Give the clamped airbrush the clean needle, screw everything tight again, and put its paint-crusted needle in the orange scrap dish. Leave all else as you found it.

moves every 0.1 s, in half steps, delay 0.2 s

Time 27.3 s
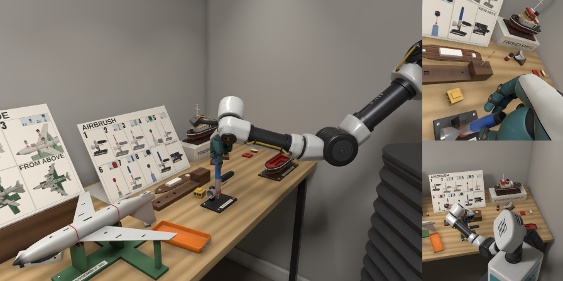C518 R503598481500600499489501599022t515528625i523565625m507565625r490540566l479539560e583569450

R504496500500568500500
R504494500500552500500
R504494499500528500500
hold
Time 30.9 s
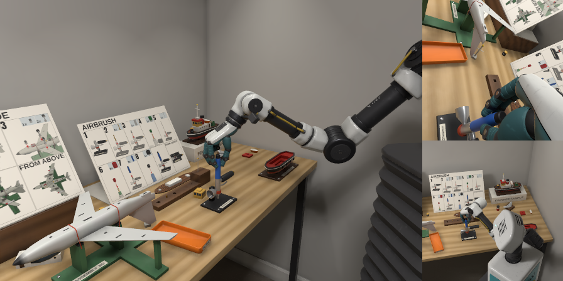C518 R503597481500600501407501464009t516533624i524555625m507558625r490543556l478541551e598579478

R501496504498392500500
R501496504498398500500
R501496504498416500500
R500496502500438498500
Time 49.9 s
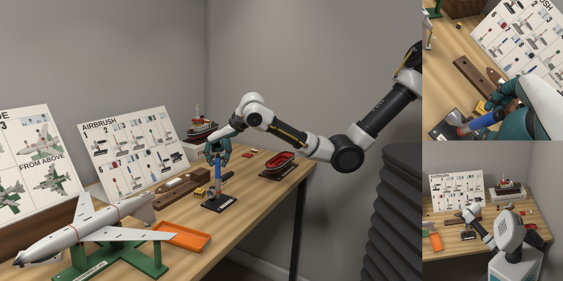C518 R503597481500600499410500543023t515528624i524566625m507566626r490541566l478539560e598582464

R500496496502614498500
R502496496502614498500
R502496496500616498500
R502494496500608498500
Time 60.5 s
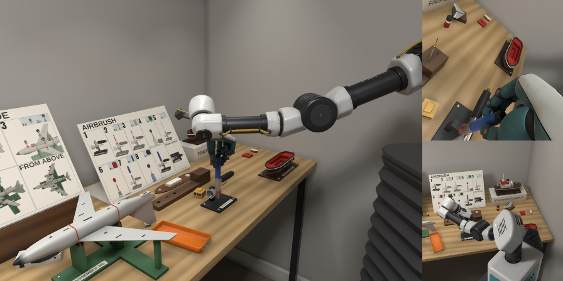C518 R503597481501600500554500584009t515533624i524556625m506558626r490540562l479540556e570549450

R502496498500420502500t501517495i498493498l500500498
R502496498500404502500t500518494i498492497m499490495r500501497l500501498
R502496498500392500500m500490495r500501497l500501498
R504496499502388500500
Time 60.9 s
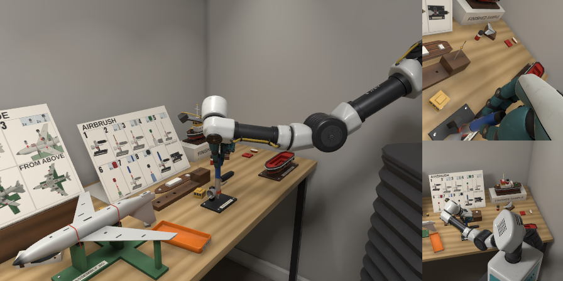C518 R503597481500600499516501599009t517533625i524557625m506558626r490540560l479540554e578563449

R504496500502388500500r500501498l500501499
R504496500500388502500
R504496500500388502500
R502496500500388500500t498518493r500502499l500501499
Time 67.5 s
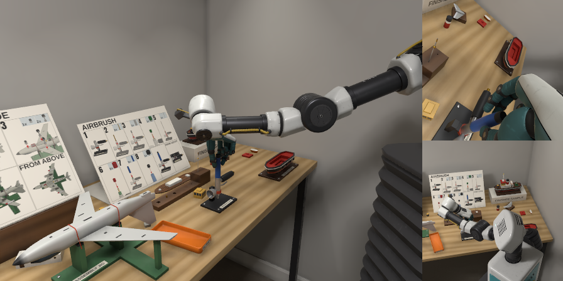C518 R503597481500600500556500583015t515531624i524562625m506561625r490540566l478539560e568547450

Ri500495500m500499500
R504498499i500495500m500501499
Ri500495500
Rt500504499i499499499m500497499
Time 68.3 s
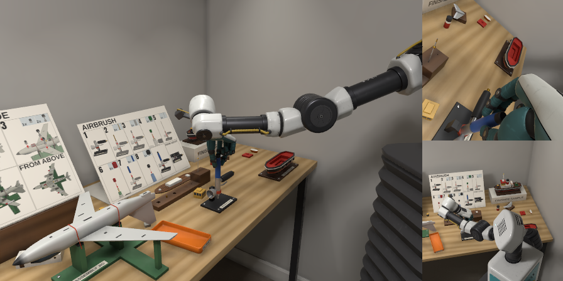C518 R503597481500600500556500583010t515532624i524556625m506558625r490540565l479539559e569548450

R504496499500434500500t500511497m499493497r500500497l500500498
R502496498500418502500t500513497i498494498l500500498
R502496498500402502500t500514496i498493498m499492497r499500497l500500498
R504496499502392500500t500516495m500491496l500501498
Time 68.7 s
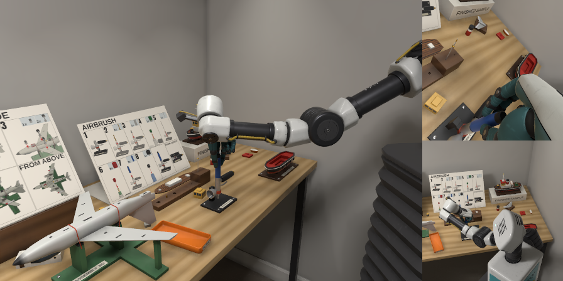C518 R503597481500600499523501597009t516533624i524556625m506558625r491540561l479540556e578563449

R504496499502388500500r500501497l500501498
R504496500502388500500l500501498
R504496500500388502500r500501498l500501498
R504496500500388502500
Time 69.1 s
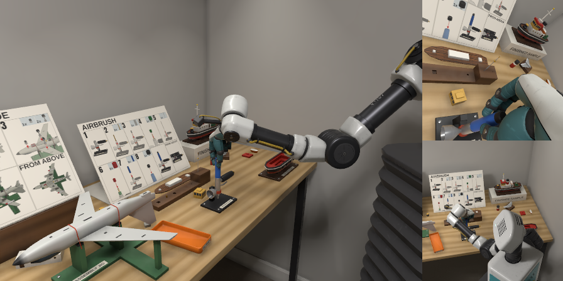C518 R503597481501600500460501592009t516533624i524556625m506558625r490540559l478541554e588575451

R504496500500388500500
R502496500500388500500t498515495r500501499l500500499
R502496500500386500500
R504496502500386500500
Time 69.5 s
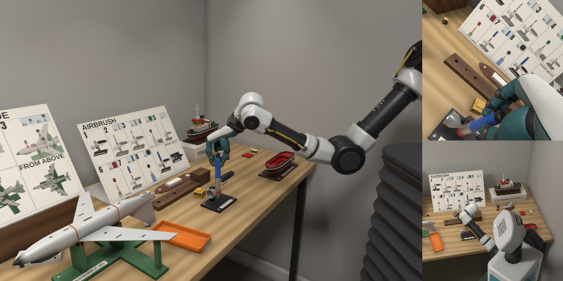C518 R503597481500600500407500538009t517533624i524556625m506558625r490541557l478542552e597582463

R502496502498386500500
R502496502498386500500
R502494502498388500500
R502494502498392500500
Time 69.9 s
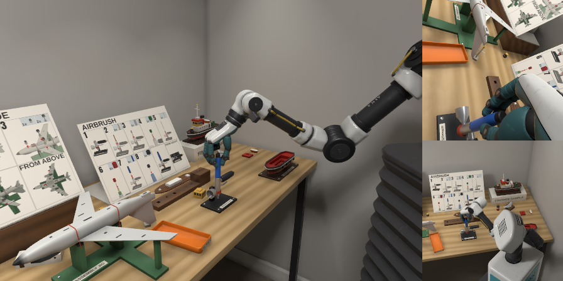C518 R503597480500600501412500453009t516533624i524556625m506558625r490542556l478542551e595575483

R500494502498394498500
R500494502498410498500
R500494502500432500500
R500494502500446500500
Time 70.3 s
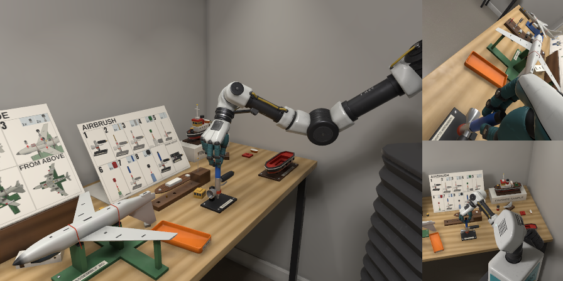C518 R503597481500600501459500409009t516533624i524556625m506558625r490542556l478542551e585564485

R500494502500450500500t497515495r499501500
R500494502500454500500
R500490500500470500500
R500488500
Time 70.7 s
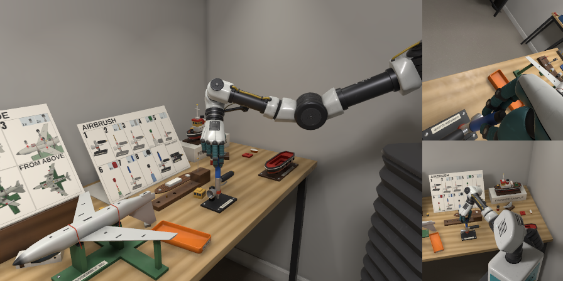C518 R503597481500600500505500400009t516534624i524556626m506559625r490542556l478542551e572547479

R500484500m499489495
R500482500
R500482498t497513495
hold
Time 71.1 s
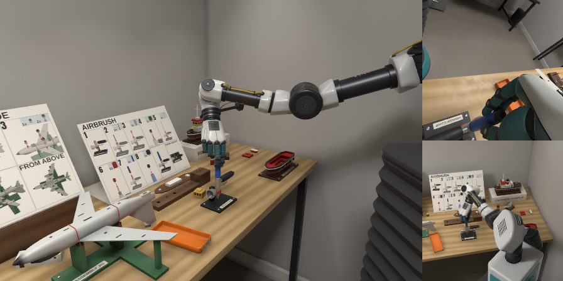C518 R503596481500600500514500401009t516534624i524557626m506559626r490543556l478542551e570544478

R500484498
hold
hold
R500488498500500500500t499506498i499495498m500494497
R500490498500498500500t501500500i500499500m500499500
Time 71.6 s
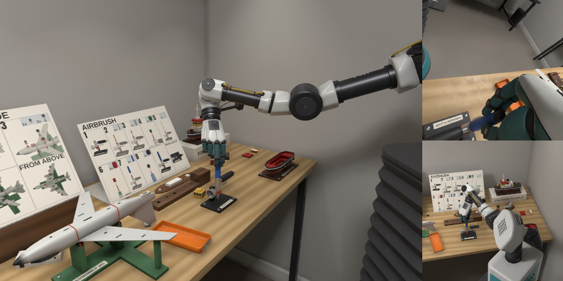C518 R503596481500600500514500401008t515534624i524557626m505559626r490543556l478542551e570545478

R500492498t500498500i500502500m500502500
R500494498500498500500t500496500i500504500m500505500
R502498498500498500500t499494500i500509499m500507499r500499502l500499501
R504500497r500499504l501497503
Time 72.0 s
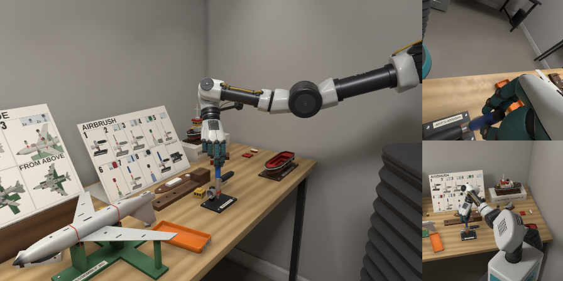C518 R503596481500600500516500401012t516533624i525560626m505560626r490543556l478542551e569543478

R504500499500514498500t500498500i499505499m501503500l501498505
R504498499500530500500i499500500r500499506l501499503
R506496499500540500500l501500502
R506496497500540500500r500499504l500500502
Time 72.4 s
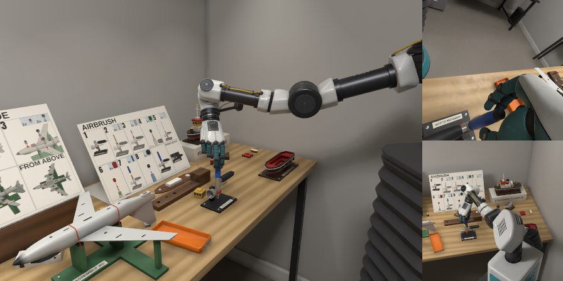C518 R502597481500600500511500401024t515528624i524567625m506566625r490542560l478539555e569543478

R504496497500540500500i500499500r500499503
R502498496500550500500r500500502l500500502
R502498498500572500500l501500502
R504496499500590500500r500500501
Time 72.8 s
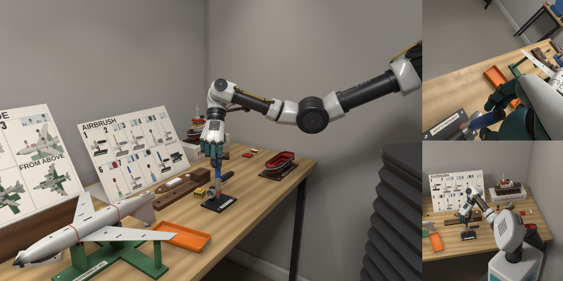C518 R503597481500600500482500402023t515528624i524566625m506566626r490540565l478539557e577556482

R504496499500602500500l501500502
R504496499500610500500l500500501
R502496496500612502500
R501496494500614502500
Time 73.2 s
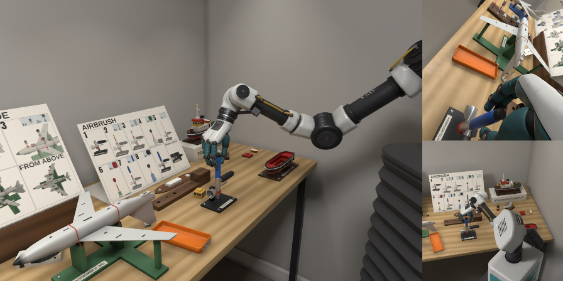C518 R503597481501600501428501431023t515528624i524566625m506566626r490540566l479539559e591570486

R500496496500614500500
R500496496500604500500
R502498498502566500500
hold
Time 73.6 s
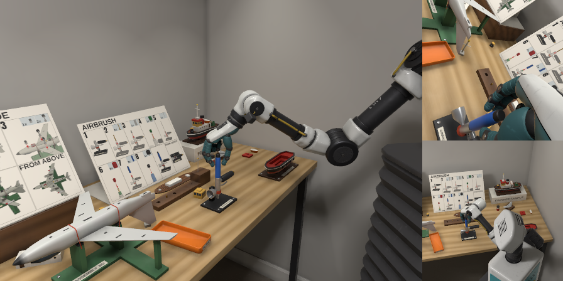C518 R503596481500600499400500509023t515528624i524566625m506566626r490540566l478539559e599581471

R502498500
hold
Ri500499500m500498500
Rt500503501i500495500m500494500
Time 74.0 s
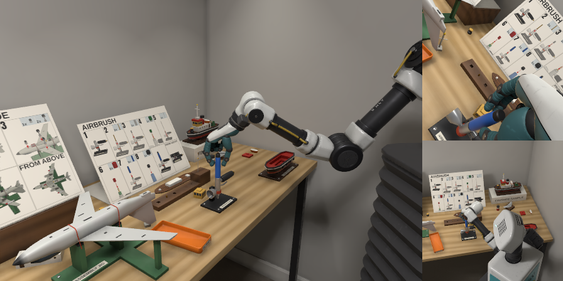C518 R503597481500600500402500521023t515528624i524566625m506566626r490540566l478539559e599582467

Ri500495500
Rt500504500i500495500m500494500
Rt500506500i500495500m500494500
Rt500506500i500495500m500494500
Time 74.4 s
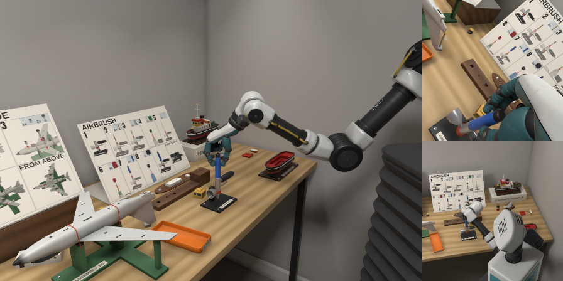C518 R503597481500600500402500521015t515530625i524561626m506561626r490540566l478539559e598582467

Rt500501500i500499500m500499500
Rt501507497i499496498m500497497r500500499
Rt501514495i498494497m500494496r500500497l501500498
Rt502518494i498491497m499492496
Rr500500497l501501497
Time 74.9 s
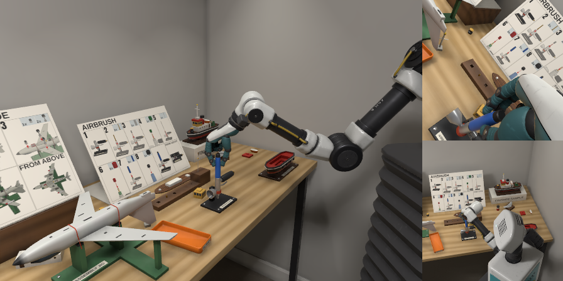C518 R503597481500600500402500521010t515533624i524559625m506557625r490540565l479539559e598582467

R502496498500474500500r500500497l501501497
R500496498500432500500
R500496498500402500500r500500497l500500498
R502496498500390500500r500500497l500500498
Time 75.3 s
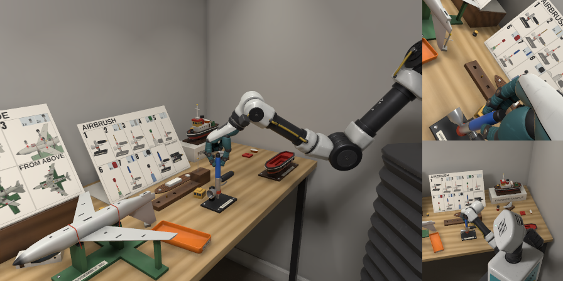C518 R503597481500600500400500509009t515534624i523558626m505556625r490540562l479540556e599582469

R502496498500388500500
R502496498498390500500t501516494i499491496r500501497l500501498
R502496498498390500500
R504494499498392500500
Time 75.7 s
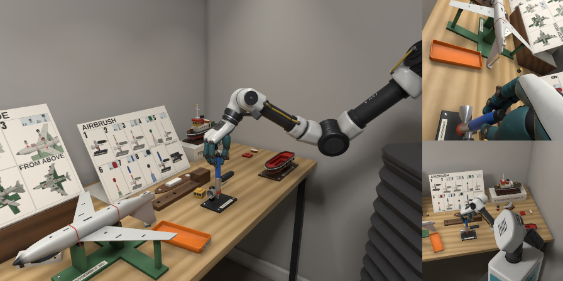C518 R503597481500600501426501432008t515534624i524559626m505556625r490540559l479540553e593572485

R504494499498406500500r500501499l500501499
R502494498500428500500
R502494498500444500500
R504494499500450500500t501515495r500501499
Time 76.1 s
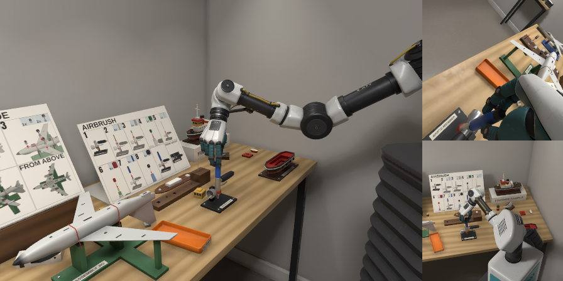C518 R503597481500600500482500402008t515534624i525559625m505556625r490541557l478541552e579558483

R504494499500454500500
R504490499502466500500
R504488499
R504486499
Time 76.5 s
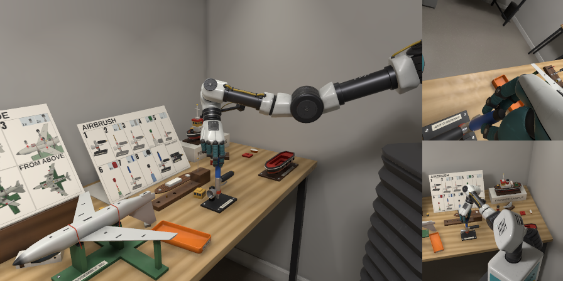C518 R503596481500600499512499401008t515534624i525559625m505556625r490542556l478542551e570544478

R504488499
R504490499
hold
hold
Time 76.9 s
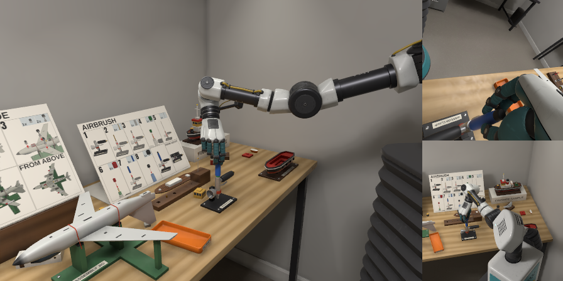C518 R503595481500600500514500401008t515534624i525559625m505556625r490542556l478542551e569543478

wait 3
R506496497
hold
R506496499
Ri497490497m501494498r499501499
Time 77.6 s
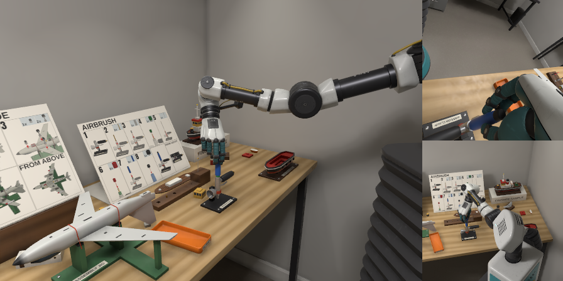C518 R503595481500600500514500401008t515534624i525559625m505556625r490542556l478542551e570544478

hold
hold
R504476499500512500500
R504458499500524500500
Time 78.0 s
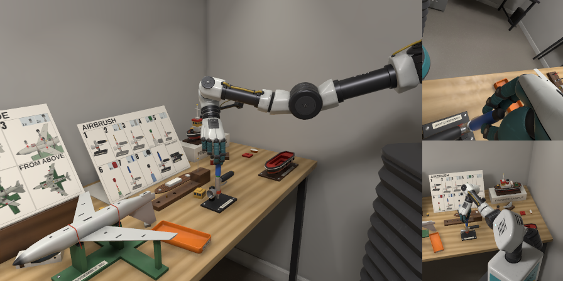C518 R503595481500600500514500401008t515534624i524559626m506556625r490543556l478542551e570544478

R506446499500530500500
R506448499500530500500
R506450501500526500500
R507454509500522500500
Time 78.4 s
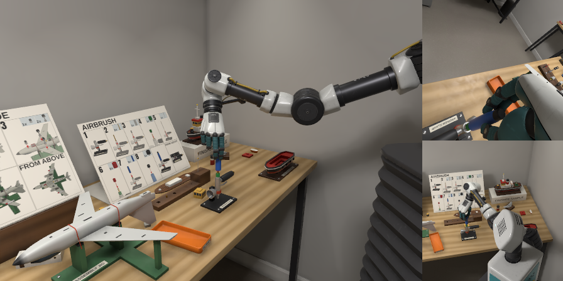C518 R503589481500600500501500400008t515534624i524559626m506556625r489543556l478542551e573550481

R510462530500520500500
R513474554500520500500
R517488575500520500500
R522498585500520500500
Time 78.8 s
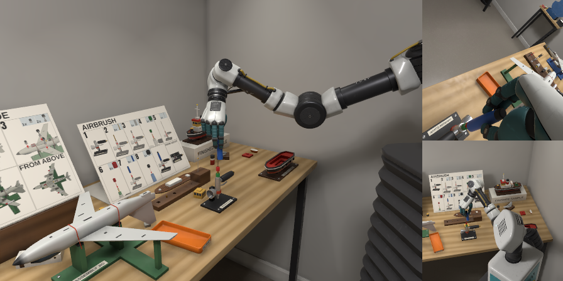C518 R504580485500600500483500401008t515534624i524559626m507556626r489543556l478542551e578553488

R523512592500520500500
R523524593500520500500
R523538592500520500500
R522552583500520500500
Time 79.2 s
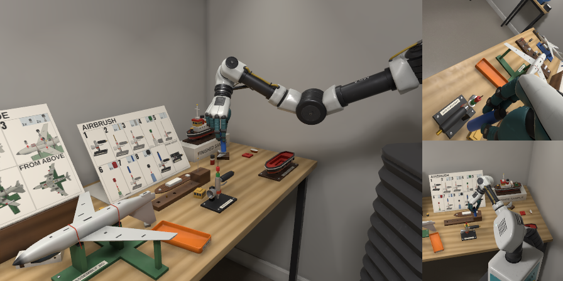C518 R508581503500600500469500405008t515534624i524559626m507556626r489543556l478542551e584551499

R515572556500520500500
R508588529500520500500
R505600509502520500500
R504602500502520502500
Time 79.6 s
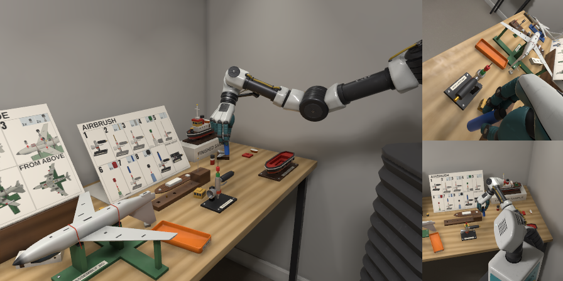C518 R511591517500600499458500409008t515534624i524559626m507556626r489543556l478542551e587552504

R504600497502520502500
R504592499502522500500
R502562496500520500500
R502530496500520502500
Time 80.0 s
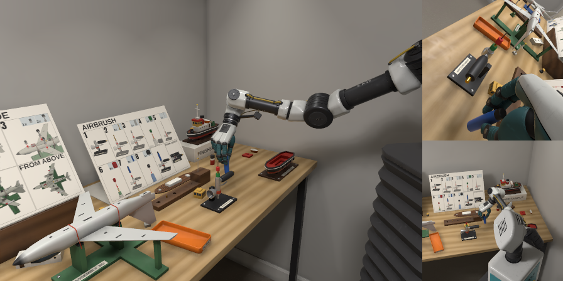C518 R511612519500600500446500416008t515534624i524559626m507556626r489543556l478542551e591558502

R502514498502516502500i498488495
R504510499502512500500
hold
R502498496500502500500
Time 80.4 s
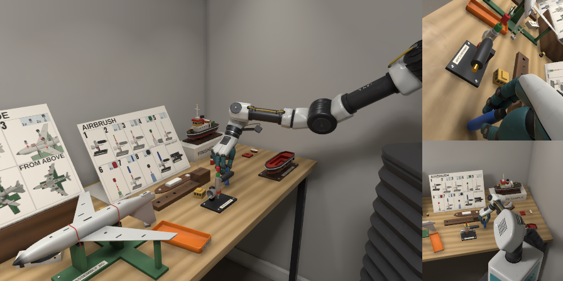C518 R511622519500600500435500424008t515534624i524559626m507556626r489543556l478542551e594562501

hold
hold
hold
Rt501508498i498495498m500497498
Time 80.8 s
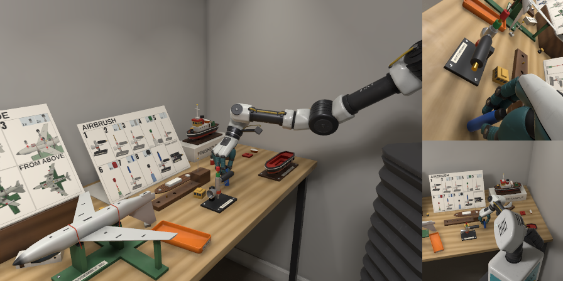C518 R511623518500600500433500426008t515534624i525558625m507556625r489543556l478542551e594563501

Rt501500500i500499500m500499500
Rt500498500i500502500m500502500
Rt500496500i500504500m500505500
Rt500494500i500506500m500510500r500499502l500500502
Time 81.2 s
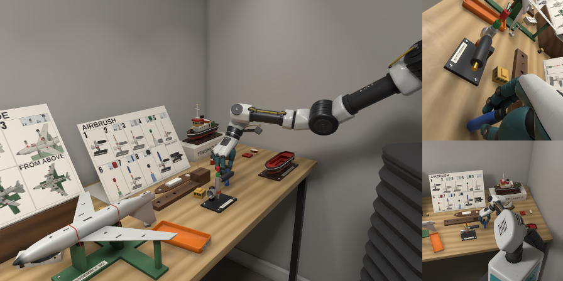C518 R511623518500600500433500426011t515532624i525559625m507556626r489543556l478542551e594563501

R502498498t500494500i499506500m500510500r501497503l500498504
Rt500498500i499503500m500505500r500498506l500499503
Rr500499503l501498505
R502480498500510500500r500500502l501499504
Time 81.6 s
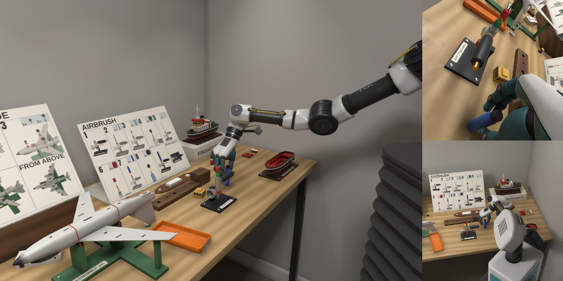C518 R511623518500600500433500426025t515526624i524566625m507567625r490540559l478540554e594563501

R504454499500524500500t500501500r500500502l501499504
R504430499500536500500
R504418497500542502500r500500502
R502432496500554500500r500500502
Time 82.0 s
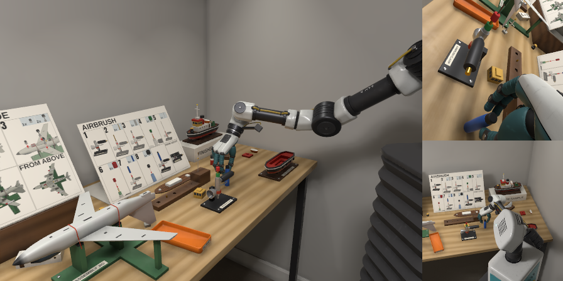C518 R511618519501600500426500433023t515528624i523566625m507566625r490540562l478539558e598565503

R502464496500574500500r500500502
R500488496500590500500r500500502
R500498496500598500500r500500502
R500496498500602500500
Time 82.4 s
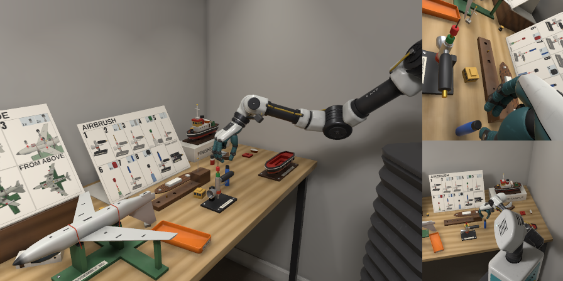C518 R511608519501600500403501478023t515528624i523566625m507566625r490540565l479539559e611571506

R502498498500610500500
R500498498502616500500
R500498498502620500500
R500498496502620498500
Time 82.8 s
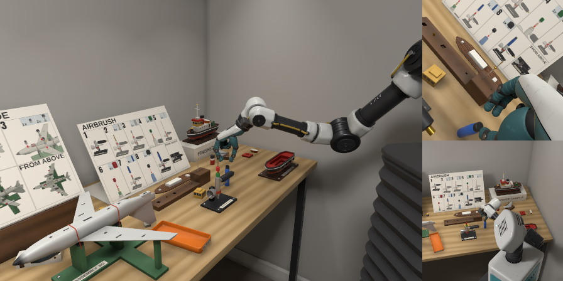C518 R511608519500600499413500550023t515528624i523566625m507566625r490540566l479539559e609579493

R500466496502600498500
R501422492502572498500
R497402475500550498500
R493410445500542498500
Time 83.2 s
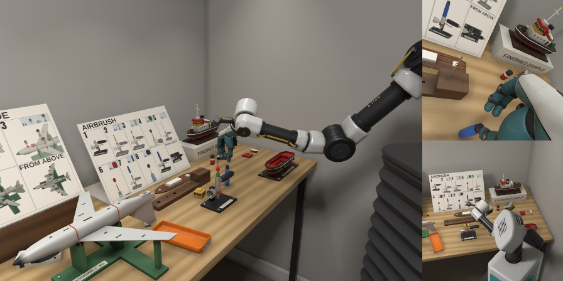C518 R511601518499600500463500593023t515528624i523566625m507566625r490540566l479539559e596577479

R484438415500542498500
R481466393500542498500
R478484384500542498500
R478488384500542498500
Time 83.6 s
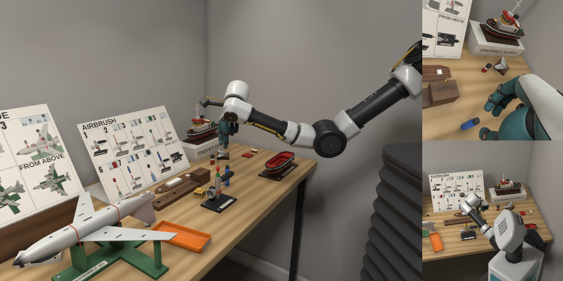C518 R508589504499600500492500600023t515528624i523566625m507566625r490540566l479539559e584570465

R480496399500542498500
R486506416498540500500
R492508447500528500500
R499502476500514500500
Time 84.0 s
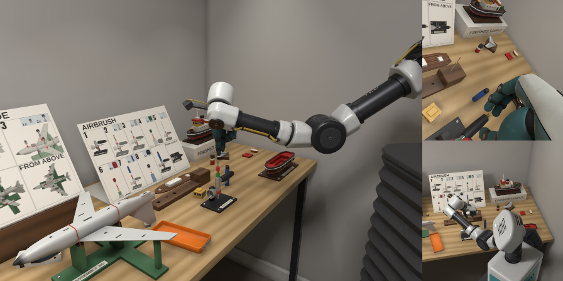C518 R504588486500600501518499598023t515528624i523566625m507566625r490540566l479539559e578563453

hold
hold
hold
hold
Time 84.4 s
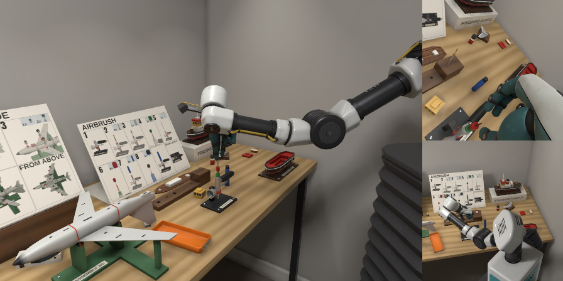C518 R503590481500600500527500596023t515528624i523566625m507566625r490540566l479539559e575558449

R500498498
hold
R500498498
hold
hold
